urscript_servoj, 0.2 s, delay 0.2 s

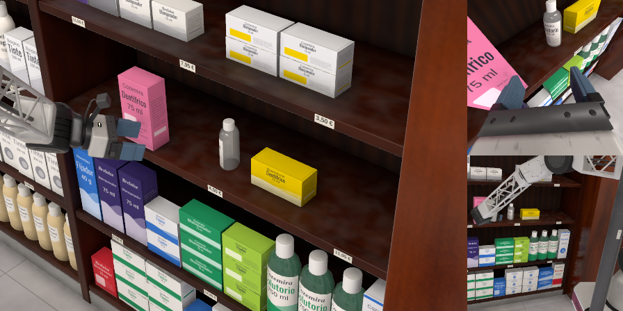R joints -47 12 72 50 -88 65 -49, 784 581 75, 86 -41 -31, -43 -90 0, 81. Camera 120 -687 1036, 48 66 -58, 80 -60 -2
servoj([-0.8288, 0.2019, 1.2609, 0.8756, -1.5388, 1.1373, -0.8599])
rq_move(36)

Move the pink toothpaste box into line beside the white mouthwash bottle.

servoj([-0.9060, 0.3362, 1.1750, 0.7701, -1.4104, 1.2353, -0.9130])
